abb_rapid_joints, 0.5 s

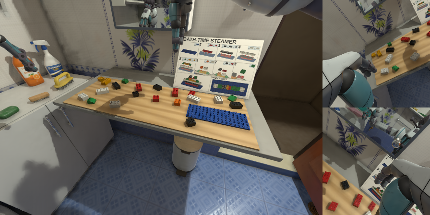R joints 141 22 -75 94 70 -96 67, 787 62 291, 1 0 -100, 100 3 1, 97, tips 22 -2 153, 33 114 155, 9 118 154. L joints 37 75 44 120 83 -102 19, 527 550 232, 0 0 -100, -100 0 0, 119, tips 21 14 152, 34 -129 154, 9 -130 154. Torso joints 277. Base. Head 11 38. Camera 263 17 388, 77 16 -61, 20 -98 0
T_ROB_R: MoveAbsJ [141.0,21.8,-74.9,93.7,69.6,-96.2,66.6], vmax, fine, tool0;
T_ROB_R: g_MoveTo 97.4;
T_ROB_R: Set_thumb [21.6,-1.6,153.3];
T_ROB_R: Set_index [33.1,114.3,154.7];
T_ROB_R: Set_middle [8.8,118.0,154.5];
T_ROB_L: MoveAbsJ [37.0,74.7,44.1,119.9,82.5,-101.8,19.1], vmax, fine, tool0;
T_ROB_L: g_MoveTo 119.0;
T_ROB_L: Set_thumb [21.3,13.7,151.9];
T_ROB_L: Set_index [33.9,-129.3,153.7];
T_ROB_L: Set_middle [8.9,-130.1,154.5];
Set_torso [276.8];
Set_base [0.0,0.0,0.0];
Set_head [11.3,37.8];

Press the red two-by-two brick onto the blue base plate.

T_ROB_R: MoveAbsJ [136.8,21.1,-78.2,97.0,65.6,-91.1,68.2], vmax, fine, tool0;
T_ROB_R: g_MoveTo 60.5;
T_ROB_R: Set_thumb [21.6,18.7,153.2];
T_ROB_R: Set_index [33.9,99.3,154.6];
T_ROB_R: Set_middle [8.8,97.1,154.5];
T_ROB_L: MoveAbsJ [37.0,74.8,44.1,119.8,82.6,-101.9,19.2], vmax, fine, tool0;
T_ROB_L: Set_thumb [21.4,13.5,151.9];
T_ROB_L: Set_index [34.0,-129.4,153.7];
T_ROB_L: Set_middle [9.0,-130.1,154.5];
Set_torso [275.8];
Set_base [0.0,0.1,0.0];
